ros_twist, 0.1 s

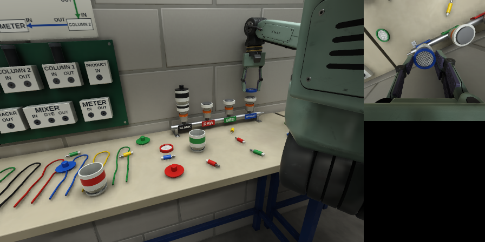R 768 -283 167, 0 0 -100, 46 89 0, 50. Base. Camera 109 229 316, 91 -24 -35, -28 -96 -7

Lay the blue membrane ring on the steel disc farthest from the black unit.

twist: {linear: {x: 0.001, y: 0.000, z: -0.059}, angular: {x: 0.00, y: 0.00, z: 0.00}}
gripper: {position: 0.046}
cmd_vel: {linear: {x: 0.000, y: 0.000}, angular: {z: 0.00}}
